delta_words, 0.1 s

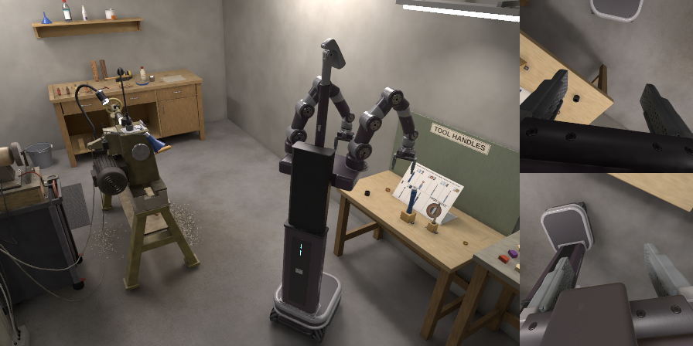R 832 1026 1862, -1 100 0, 87 1 -49, 94. L 525 1000 2057, -1 100 0, -87 0 49, 94. Base. Camera 1524, 0 49 87, 100 0 0

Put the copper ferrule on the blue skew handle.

R left 3 up 1 near 1 tipaway 0 L left 3 up 1 near 1 tipaway 0 B514471462
